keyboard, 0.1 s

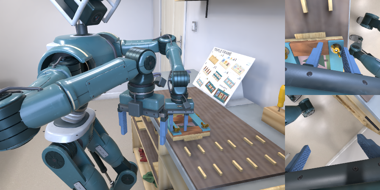R -8 321 517, 0 100 1, 89 0 -45, 110. L 137 450 775, 1 100 0, -100 1 8, 44. Base. Camera 515, -1 36 93, 100 2 0

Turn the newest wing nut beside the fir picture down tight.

L> a2
